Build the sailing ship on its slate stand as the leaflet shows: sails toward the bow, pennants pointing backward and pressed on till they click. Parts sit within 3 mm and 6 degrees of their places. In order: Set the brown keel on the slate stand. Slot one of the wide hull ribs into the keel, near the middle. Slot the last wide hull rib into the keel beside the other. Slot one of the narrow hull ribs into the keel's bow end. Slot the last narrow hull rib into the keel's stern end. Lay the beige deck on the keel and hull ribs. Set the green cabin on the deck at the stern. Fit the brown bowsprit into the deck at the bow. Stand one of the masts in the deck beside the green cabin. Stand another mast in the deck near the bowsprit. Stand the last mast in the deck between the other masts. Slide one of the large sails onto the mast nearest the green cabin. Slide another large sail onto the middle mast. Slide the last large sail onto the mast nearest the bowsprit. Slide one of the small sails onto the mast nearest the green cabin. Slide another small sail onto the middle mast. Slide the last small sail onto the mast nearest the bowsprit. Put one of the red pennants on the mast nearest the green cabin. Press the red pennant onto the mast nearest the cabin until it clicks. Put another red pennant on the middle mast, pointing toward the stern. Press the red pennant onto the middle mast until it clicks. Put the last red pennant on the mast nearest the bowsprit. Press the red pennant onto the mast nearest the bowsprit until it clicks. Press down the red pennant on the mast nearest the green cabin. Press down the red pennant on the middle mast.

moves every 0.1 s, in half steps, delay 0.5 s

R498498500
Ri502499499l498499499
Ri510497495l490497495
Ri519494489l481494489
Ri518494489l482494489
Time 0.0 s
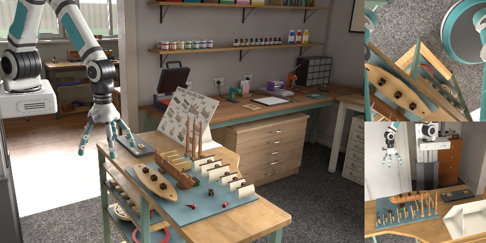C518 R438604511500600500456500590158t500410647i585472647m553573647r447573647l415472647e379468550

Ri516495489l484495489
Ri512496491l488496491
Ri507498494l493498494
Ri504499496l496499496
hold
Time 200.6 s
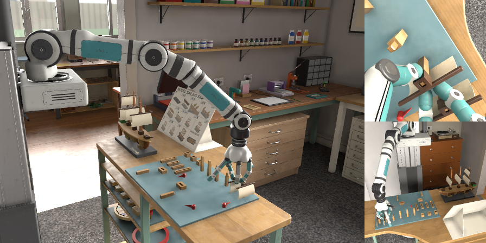C518 R558655549500600500552500415021t500481647i612463630m510515647r490515647l391464633e476532541

R494416503i494502504r503488494l505501503
R472410521i494502504
R448414543498500498500i495501503m497487494
R428426559i494502504r502488494l504502502
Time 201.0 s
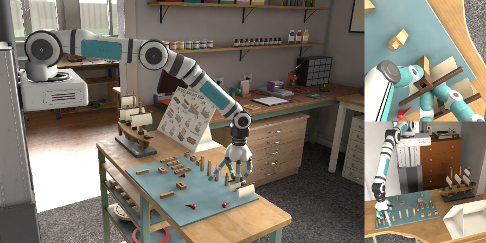C518 R558653549500600500552500415018t500483647i606466635m508515646r492515646l396466637e476531541

R415436570498500498500i494502503r502487494l505502503
R411444574498500498500
R411444574500500498500i497501501m498486494l505502502
R411444572500500498500i496501502r501487494
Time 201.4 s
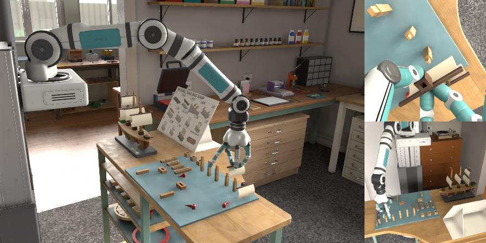C518 R553635554501600500552499415018t500483647i599468640m508515646r492515646l402468641e474507543

R411444572498500498500
R411444574498500498500m499486493l502501501
R411444574500500498500
R411444572500500496500
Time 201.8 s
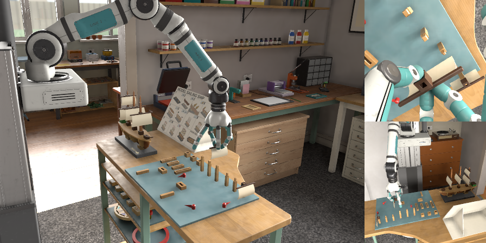C518 R537623567504600499552497415018t500483647i593470643m508515646r492515646l406469643e467490550

R411446572
R413446572498500498500
R413444572498500498500t500517490m500486493r500487494
R411444572498500498500
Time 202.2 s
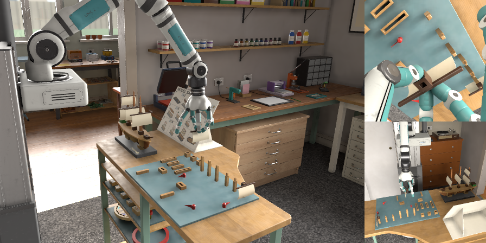C518 R518612583507600498552495415018t500483647i589471645m508514646r491514646l410471644e454474558

R411444572500500498500
R413444572500500498500
R413444572500500498500m501486494r499487494
R411446572498500498500
